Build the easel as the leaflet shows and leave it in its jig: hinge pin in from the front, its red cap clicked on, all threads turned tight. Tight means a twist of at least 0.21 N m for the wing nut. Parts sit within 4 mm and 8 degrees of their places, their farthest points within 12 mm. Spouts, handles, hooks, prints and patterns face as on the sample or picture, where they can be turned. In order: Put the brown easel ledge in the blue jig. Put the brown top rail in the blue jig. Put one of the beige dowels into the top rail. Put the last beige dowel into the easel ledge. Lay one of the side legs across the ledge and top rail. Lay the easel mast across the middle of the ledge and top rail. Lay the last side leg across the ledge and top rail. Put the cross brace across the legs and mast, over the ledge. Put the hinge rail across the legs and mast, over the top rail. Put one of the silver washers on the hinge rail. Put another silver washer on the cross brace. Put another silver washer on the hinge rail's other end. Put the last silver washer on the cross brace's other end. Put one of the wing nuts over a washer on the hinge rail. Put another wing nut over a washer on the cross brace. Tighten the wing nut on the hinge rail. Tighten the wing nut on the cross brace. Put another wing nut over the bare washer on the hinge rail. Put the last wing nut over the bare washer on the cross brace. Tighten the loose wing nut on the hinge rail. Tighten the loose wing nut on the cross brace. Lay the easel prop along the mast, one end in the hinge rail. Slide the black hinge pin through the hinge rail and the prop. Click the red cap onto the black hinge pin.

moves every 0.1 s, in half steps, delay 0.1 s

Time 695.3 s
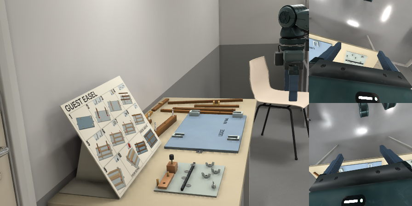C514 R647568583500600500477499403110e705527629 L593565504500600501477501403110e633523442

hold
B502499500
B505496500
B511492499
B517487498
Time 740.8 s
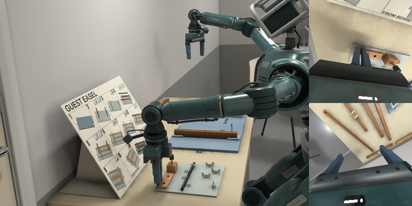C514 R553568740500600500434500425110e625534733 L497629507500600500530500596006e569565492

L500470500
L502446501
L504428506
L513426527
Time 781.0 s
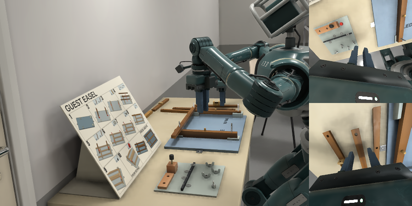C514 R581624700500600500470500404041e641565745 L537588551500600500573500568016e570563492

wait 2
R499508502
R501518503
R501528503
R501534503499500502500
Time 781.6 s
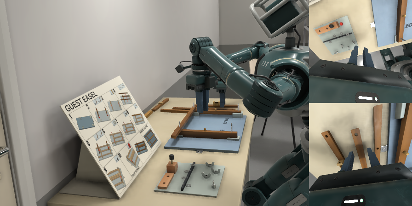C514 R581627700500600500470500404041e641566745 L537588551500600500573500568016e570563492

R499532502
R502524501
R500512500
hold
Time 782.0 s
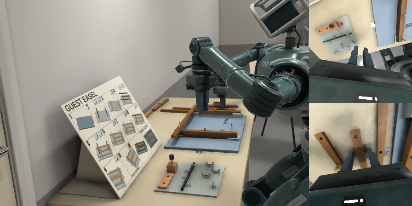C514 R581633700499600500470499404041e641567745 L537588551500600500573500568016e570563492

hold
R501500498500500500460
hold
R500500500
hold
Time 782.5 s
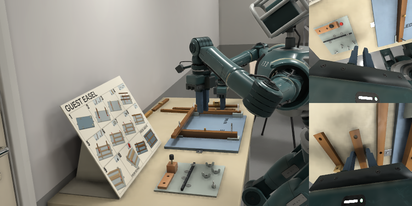C514 R581633700499600500470500404023e641567745 L537588551500600500573500568016e570563492

hold
hold
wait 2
R500488500
R500472500
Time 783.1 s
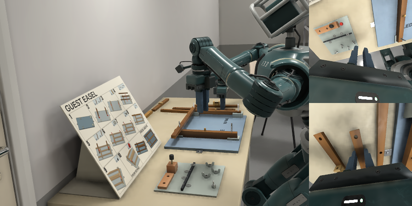C514 R581631700499600500470499404022e641567745 L537588551500600500573500568016e570563492

R498448499
R496428494500504500500
R490428477500512500500e476466495
R483438456500522500500e454460492
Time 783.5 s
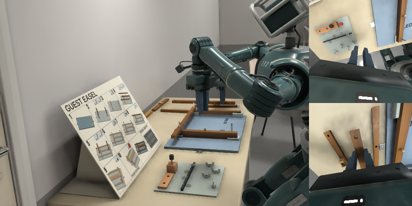C514 R580617697499600500465500406022e640563745 L537588551500600500573500568016e570563492

R477460441500530500500
R473482433500536500500
R473492428500538500500
R473494428497538501500
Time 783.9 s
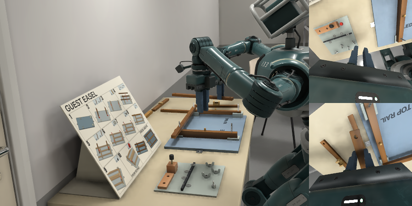C514 R575613685500600501444500417022e624556741 L537588551500600500573500568016e570564492

R473496428499536502500
R473496428499536502500e426470463
R473494428500538500500e427468457
R474494431499538502500e433472453
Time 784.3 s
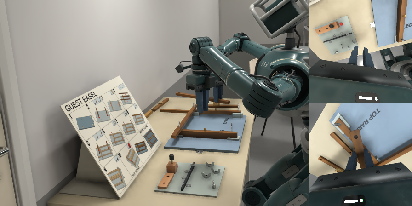C514 R569612667500600501421500438022e608550733 L537588551500600500573500568016e570563492

R474494431499538502500
R473494428499538502500
R473494428498536499500
R473494428498536499500
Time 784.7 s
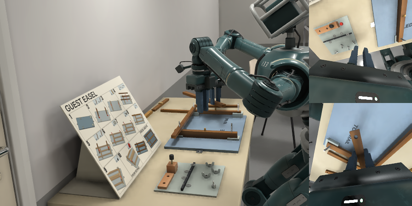C514 R563610652500600500407500462022e594545722 L537588551500600500573500568016e570563492

R472494430499538502500e450478436
R475494429499538502500e456478434
R475494429499536502500e460482434
R472494430500536500500e463486433
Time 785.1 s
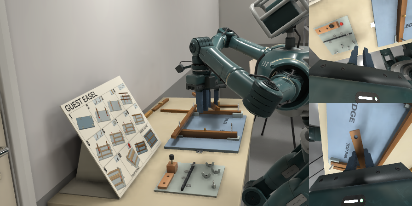C514 R559609639500600500401500486022e584541708 L537588551500600500573500568016e570563492

R472494430500538500500
R475494429499538502500
R475494429499536502500
R474498431500536500500
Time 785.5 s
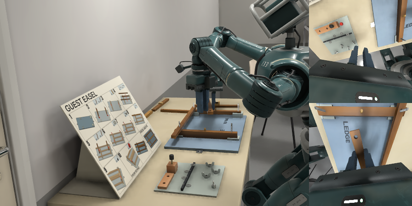C514 R553608624500600500401500514022e577539693 L537588551500600500573500568016e570563492

R479520446500530500500
R485542462499520502500
R493540480499510502500
R499528493
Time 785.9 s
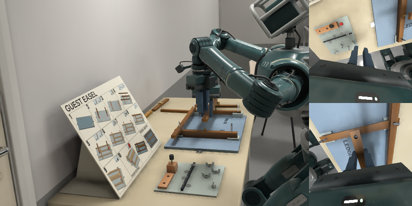C514 R550615615500600500405500530022e573542684 L537588551500600500573500568016e570563492

R500516500
R500510500
hold
R499502502
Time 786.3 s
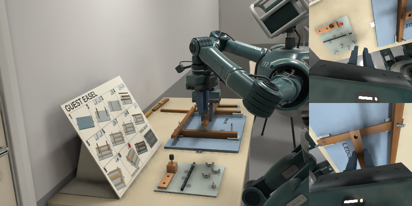C514 R550617614500600500405500530022e572543683 L537588551500600500573500568016e570563492

hold
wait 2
R502508501
R502514501502500501500
R502514501
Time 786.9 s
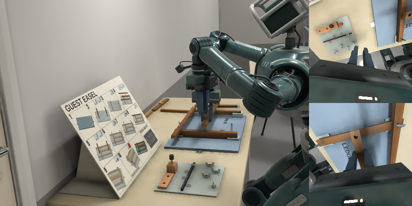C514 R550619615500600500405499530022e572544683 L537588551500600500573500568016e570563492

R502512501
R500510500
R500508500
R500512500
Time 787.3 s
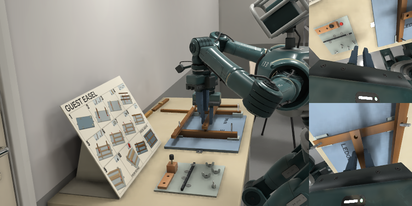C514 R550620615499600501405499530022e572544683 L537588551500600500573500568016e570563492

R500514500
hold
hold
hold
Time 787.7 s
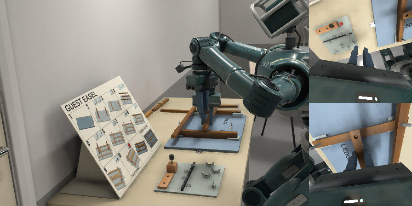C514 R550621615499600501405499530022e572545683 L537588551500600500573500568016e570563492

hold
hold
R500508500500500500500
R501508498503500499500
R501508498505500498500
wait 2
